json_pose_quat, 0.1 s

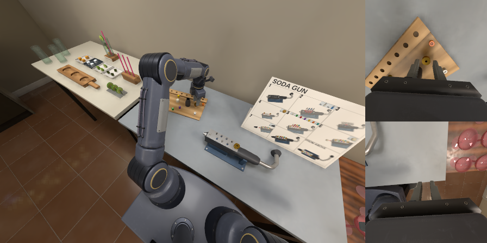R 267 -420 182, 0 0 -100, -1 -100 0, 20. L 561 269 49, 0 0 -100, -61 -80 0, 35. Base. Head 33 54. Camera 34 39 620, 49 31 -81, 54 -84 0
{"right": {"position": [0.267, -0.420, 0.182], "rotation": [0.000, 1.000, -0.003, 0.001], "gripper": 0.020}, "left": {"position": [0.561, 0.269, 0.049], "rotation": [0.001, 0.948, -0.320, -0.002], "gripper": 0.035}, "base": [0.000, 0.000, 0.000], "head": [0.567, 0.948]}

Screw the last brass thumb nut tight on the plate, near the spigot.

{"left": {"position": [0.560, 0.269, 0.044]}}
